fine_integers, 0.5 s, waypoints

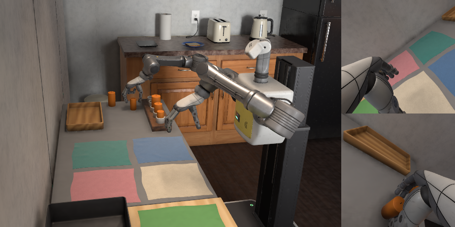R 595 -509 60, 1 0 -100, 98 -19 1, 56, tips 13 15 134, 25 87 136, 7 88 135, -11 43 71. L 493 259 224, 0 0 -100, -100 0 0, 104, tips 9 10 133, 25 -112 135, 7 -113 135, -11 -113 131. Base. Camera 862 1627 853, -21 -90 -38, -98 22 3
59524,-50879,5962,24228,19915,38,5645,1270,1476,13403,2539,8727,13555,654,8756,13537,-1072,4301,7118,49267,25903,22359,-22210,22210,-15,10370,877,991,13309,2491,-11246,13485,650,-11256,13531,-1137,-11318,13131,0,0,0

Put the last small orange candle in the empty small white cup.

59529,-50879,5979,24228,19914,40,3915,1421,2188,13403,2538,7739,13558,650,7735,13536,-1071,4301,7127,49286,25916,22347,-22213,22214,-23,10370,877,991,13309,2492,-11246,13485,650,-11256,13531,-1137,-11318,13131,-4,0,-3
